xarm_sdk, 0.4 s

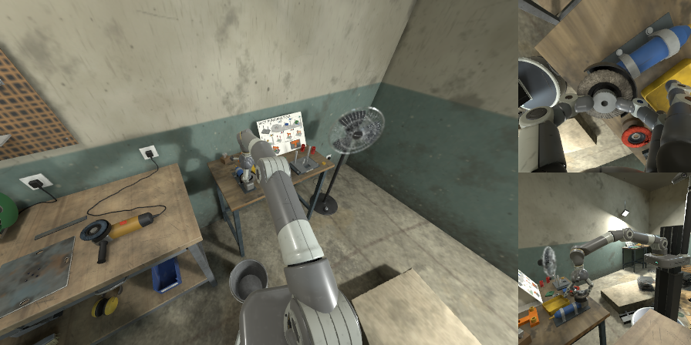R 813 95 117, 0 0 -100, 95 -30 0, 32, tips 0 -29 157, 30 107 170, 0 27 160, -30 107 170. Base. Head -8 43. Camera 23 144 876, 73 -11 -68, -15 -99 0
arm.set_servo_cartesian([813.2, 95.5, 117.0, -179.9, -0.1, 72.7])
arm.set_gripper_position(181)
arm.move_thumb(0.0, -28.8, 157.5)
arm.move_index(30.3, 106.9, 170.0)
arm.move_middle(0.0, 26.9, 159.7)
arm.move_ring(-30.3, 107.3, 170.1)
base.move(0.0, 0.0, 0.0)
head.move(-8.5, 42.5)

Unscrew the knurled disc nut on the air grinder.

arm.set_servo_cartesian([813.3, 95.5, 117.8, -180.0, -0.1, 118.4])
arm.set_gripper_position(97)
arm.move_thumb(0.0, -21.4, 154.5)
arm.move_index(30.3, 97.8, 175.4)
arm.move_middle(0.0, 14.0, 154.2)
arm.move_ring(-30.3, 96.7, 175.8)
head.move(-8.4, 42.5)
